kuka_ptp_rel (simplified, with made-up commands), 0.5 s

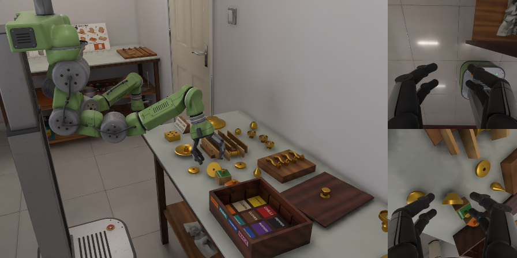R joints 11 -17 76 55 27 -122 60, 533 -346 848, 20 -30 -93, 81 -48 33, 67, tips 18 -41 147, 18 42 147, -18 42 147, -18 -42 147. L joints 25 -25 59 74 52 -137 118, 402 344 741, 0 0 -100, 0 -100 0, 57, tips 18 36 147, 18 -37 147, -18 -37 147, -18 37 147. Torso joints 621. Base. Camera 53 -1381 1495, 34 84 -42, 92 -38 -2

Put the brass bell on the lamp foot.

R: PTP_REL {A1 1.61, A2 1.77, A3 -5.18, A4 -0.73, A5 -2.92, A6 7.10, A7 -4.58}
L: GRIP(57.6)
